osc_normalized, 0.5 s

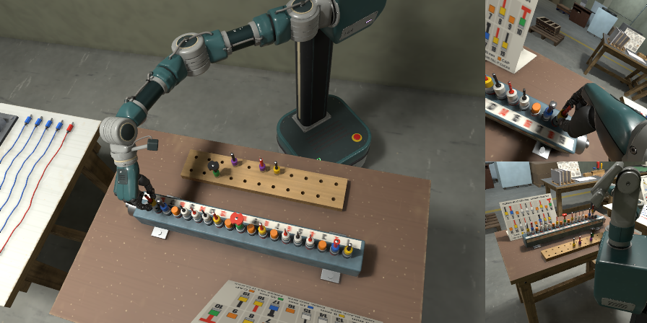R 265 -810 934, 16 17 -97, 70 -72 -1, 5, tips 15 33 124, 16 61 125, 7 45 63, -10 43 56, -22 42 51. Base. Camera 808 -673 1874, -47 13 -87, 49 86 -13

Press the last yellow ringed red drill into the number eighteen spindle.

[0.002, -0.004, -0.061, 0.000, 0.000, 0.000, 1.00, 0.000, 0.000, 0.000, 0.000, 0.000, 0.000, 0.000, 0.000, 0.000, 0.000, 0.000, 0.000, 0.000, 0.000, 0.000, 0.000, 0.000, 0.000]
